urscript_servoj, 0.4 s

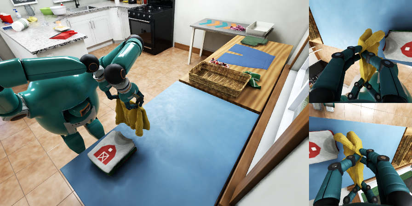R joints 164 37 -99 97 -38 54 163, 355 166 1086, 0 40 -92, -14 91 40, 0, tips 0 -9 146, 12 4 148, -12 4 147. L joints 151 55 -101 89 -63 111 -32, 481 180 1087, -7 40 -91, -2 -92 -40, 0, tips 0 11 146, 12 -4 147, -12 -5 147. Torso joints 388. Base. Camera 919 -154 1574, -52 54 -66, 73 68 -3
servoj([2.8591, 0.6378, -1.7345, 1.6981, -0.6558, 0.9411, 2.8392]) # right
rq_move(255) # right
set_thumb([0.000, -0.009, 0.146]) # right
set_index([0.012, 0.004, 0.148]) # right
set_middle([-0.012, 0.004, 0.147]) # right
servoj([2.6286, 0.9638, -1.7577, 1.5511, -1.0984, 1.9450, -0.5670]) # left
rq_move(255) # left
set_thumb([0.000, 0.011, 0.146]) # left
set_index([0.012, -0.004, 0.147]) # left
set_middle([-0.012, -0.005, 0.147]) # left
set_torso([0.388])
set_base([0.000, 0.000, 0.0000])

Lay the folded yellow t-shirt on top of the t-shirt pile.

servoj([2.8589, 0.6349, -1.7346, 1.6949, -0.6550, 0.9421, 2.8399]) # right
set_thumb([0.000, 0.017, 0.131]) # right
set_index([0.012, -0.017, 0.136]) # right
set_middle([-0.012, -0.016, 0.136]) # right
servoj([2.6279, 0.9660, -1.7579, 1.5513, -1.0994, 1.9446, -0.5694]) # left
set_thumb([0.000, -0.015, 0.131]) # left
set_index([0.012, 0.016, 0.136]) # left
set_middle([-0.012, 0.016, 0.136]) # left
set_base([-0.004, -0.023, 0.0000])
